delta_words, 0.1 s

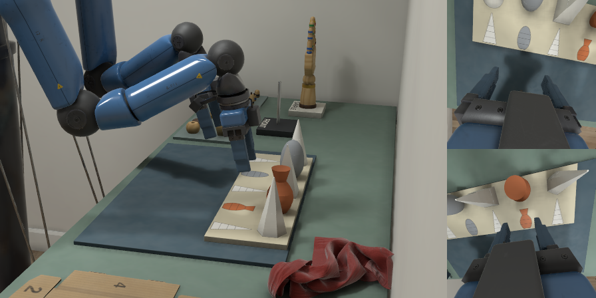R 54 492 1376, 21 98 1, -21 6 -98, 53. L -15 487 1600, 30 95 -7, -22 0 -98, 94. Base. Camera 1382, 0 32 95, 100 -1 0

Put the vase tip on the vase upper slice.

R left 51 up 5 away 13 tipnear 2 tipright 2 open 37 L right 0 B500500500
